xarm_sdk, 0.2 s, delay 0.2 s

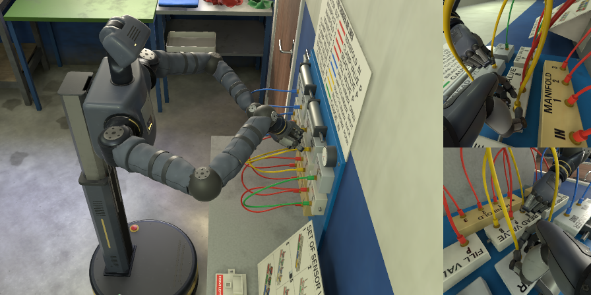R 658 -111 1162, 82 -26 -51, -6 85 -53, 0, tips 19 38 104, 19 54 106, 7 43 71, -10 41 63, -22 40 57. L 654 15 1048, 82 -29 -49, -1 85 -53, 10, tips 17 -29 107, 17 -65 108, 6 -44 74, -10 -41 66, -21 -39 60. Base. Camera 408 -1213 2197, -2 73 -68, 100 4 1
right.set_servo_cartesian([657.6, -110.9, 1162.2, -133.9, 42.7, -141.0])
right.set_gripper_position(0)
right.move_thumb(18.6, 37.6, 103.9)
right.move_index(19.2, 53.9, 105.6)
right.move_middle(6.5, 43.3, 71.0)
right.move_ring(-9.8, 40.5, 62.9)
right.move_little(-21.6, 39.5, 57.0)
left.set_servo_cartesian([654.4, 14.6, 1048.3, -132.8, 43.9, -142.4])
left.set_gripper_position(89)
left.move_thumb(17.4, -29.2, 106.5)
left.move_index(17.5, -64.9, 107.7)
left.move_middle(6.1, -43.6, 74.0)
left.move_ring(-10.2, -40.5, 65.7)
left.move_little(-21.5, -38.8, 59.6)
base.move(0.0, 0.0, 0.0)

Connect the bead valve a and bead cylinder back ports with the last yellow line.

right.set_servo_cartesian([665.9, -113.9, 1161.5, -133.6, 42.9, -141.2])
right.move_thumb(18.8, 43.9, 102.7)
right.move_index(20.2, 46.9, 104.6)
right.move_middle(6.5, 43.3, 67.1)
right.move_ring(-9.8, 40.5, 59.0)
right.move_little(-21.0, 39.7, 53.7)
left.set_servo_cartesian([658.1, 14.1, 1045.7, -133.0, 43.7, -142.5])
left.set_gripper_position(88)
left.move_index(16.8, -64.9, 107.5)
left.move_middle(6.5, -44.0, 74.6)
left.move_ring(-10.3, -40.6, 65.9)
left.move_little(-21.2, -38.8, 59.7)
base.move(0.1, 0.0, 0.0)
